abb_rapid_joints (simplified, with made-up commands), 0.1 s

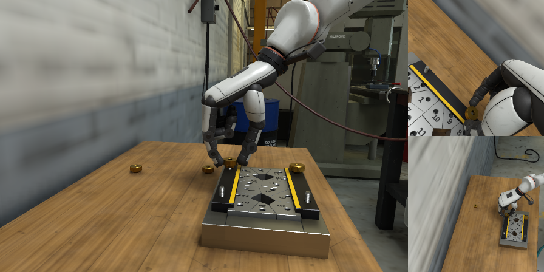R joints 7 -4 126 26 29 -55, 569 11 77, 2 1 -100, 97 25 2, 15, tips 20 40 176, 27 89 178, 9 63 98, -14 59 88, -30 58 80. Torso joints 455. Base. Camera 520 618 243, 16 -97 -20, -99 -16 1
MoveAbsJ [6.9,-4.1,126.3,25.7,29.0,-54.9], v10, fine, tool0;
g_MoveTo 15.0;
Set_thumb [20.2,39.8,176.4];
Set_index [27.0,88.9,178.1];
Set_middle [9.5,63.2,98.3];
Set_ring [-13.8,59.0,88.0];
Set_little [-30.3,57.8,79.7];
Set_torso [454.6];
Set_base [0.0,0.0,0.0];

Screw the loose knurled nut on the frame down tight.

g_MoveTo 3.3;
Set_thumb [3.2,48.8,176.4];
Set_index [43.0,79.9,178.1];
Set_middle [9.4,63.1,98.3];
Set_ring [-13.8,58.9,87.5];
Set_little [-29.9,57.8,79.8];
